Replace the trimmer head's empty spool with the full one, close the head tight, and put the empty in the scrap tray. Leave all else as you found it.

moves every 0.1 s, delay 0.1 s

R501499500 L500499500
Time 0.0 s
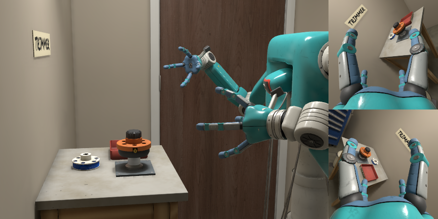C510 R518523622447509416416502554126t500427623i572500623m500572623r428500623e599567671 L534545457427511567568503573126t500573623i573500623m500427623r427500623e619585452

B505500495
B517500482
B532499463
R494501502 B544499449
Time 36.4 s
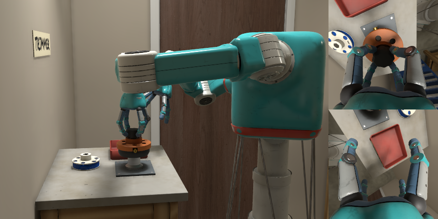C510 R489563589461589476447500585126t500427623i572500623m500572623r428500623e544551656 L477569541500600501568499573041t500527622i527500623m500473623r473500623e488517468

L500497500499448500500
L500497499500447500500
L500497499500448501500
L500497499499448501500
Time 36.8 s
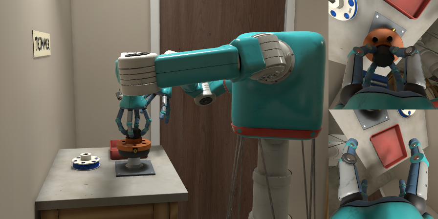C510 R489563589461589476447500585126t500427623i572500623m500572623r428500623e544551656 L477569541500600500497500600041t500527622i527500623m500473623r473500623e488518469

L500497499499447500500
L500497499500447500500
L500497499499448501500
L500497499499448501500
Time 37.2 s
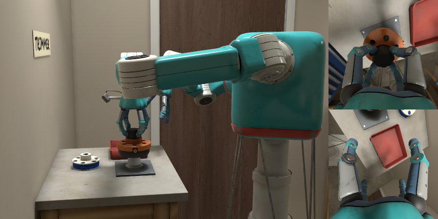C510 R489563589461589476447500585126t500427623i572500623m500572623r428500623e544551656 L477569541500600500427500568041t500527622i527500623m500473623r473500623e488520469

L500497499500448500500
L500496499500448500500
L500496499499447500500
L501496499499447500500
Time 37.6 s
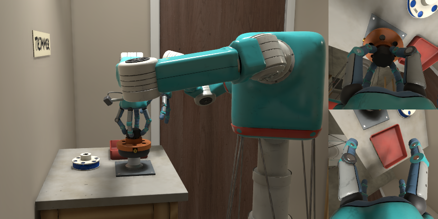C510 R489563589461589476447500585126t500427623i572500623m500572623r428500623e544551656 L477569541500600500401500486041t500527622i527500623m500473623r473500623e489521469

L501495499499448500500
L501495499499448500500
L501495499500448501500
L501495499500448501500
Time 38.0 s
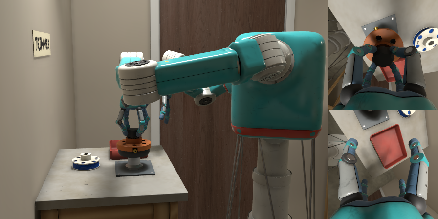C510 R489563589461589476447500585126t500427623i572500623m500572623r428500623e544551656 L477568541500600500440500420041t500527622i527500623m500473623r473500623e489523469

L501498499500451500500
L501499500499469499500
L501498500
L501498500500499500500
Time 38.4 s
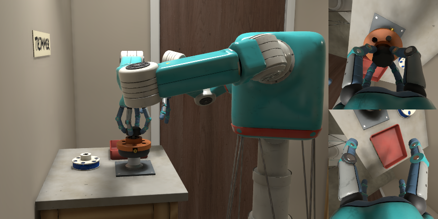C510 R489563589461589476447500585126t500427623i572500623m500572623r428500623e544551656 L477567541501600500483500401041t500527622i527500623m500473623r473500623e489524470

hold
hold
R500497489 L501488498
R498496477 L500479494
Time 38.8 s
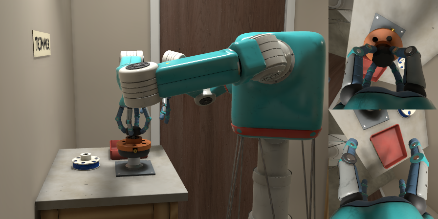C510 R489563588461589476447500585126t500427623i572500623m500572623r428500623e543551654 L477566541500600500483500402041t500527622i527500623m500473623r473500623e489523469

R495494463 L498482476500502500500
R494493453e478487467 L495491458500505500500
R494493448e477481465 L494498449500506500500
R494493448 L494504448500506500500
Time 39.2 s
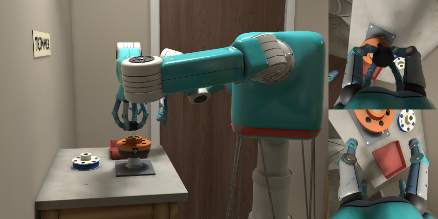C510 R486561566461589477447499585126t500427623i572500623m500572623r428500623e534545641 L475562522500600500476500403041t500527622i527500623m500473623r473500623e493519456

R494492449 L494511450500506500500
R494493451 L494519454500507500500
R495494461 L496531464500507500500
R497495474 L498542476500507500500
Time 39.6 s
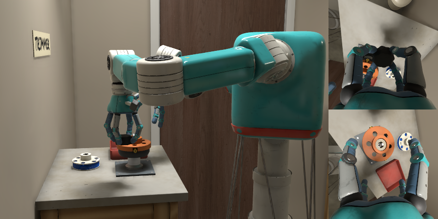C510 R484559548461589477447499585126t500427623i572500623m500572623r428500623e528538624 L472571505500600500467500406041t500527622i527500623m500473623r473500623e503520440

R499497488 L499548488500507500500
R500498496 L500548496500506500500
L501538499500504500500
L501525500500503501500
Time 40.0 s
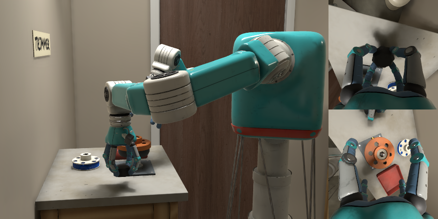C510 R483558545461589476447500585126t500427623i572500623m500572623r428500623e528537621 L472592502501600500458500409041t500527622i527500623m500473623r473500623e506529438

L501512500
hold
hold
Li477501489r523501489
hold
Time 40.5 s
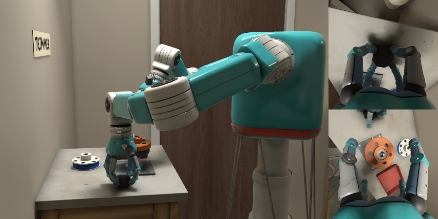C510 R483558545461589476447500585126t500427623i572500623m500572623r428500623e528537621 L472594502500600500458500409041t500527622i528500623m500473623r473500622e506530439

Li477501489m500524488r523501489
L500500500i476501489r523501489
L500502500i476501489r523501489
L501504500i476501489r523501489
L501504500i477501489r523501489
L501504500i477501489r523501489
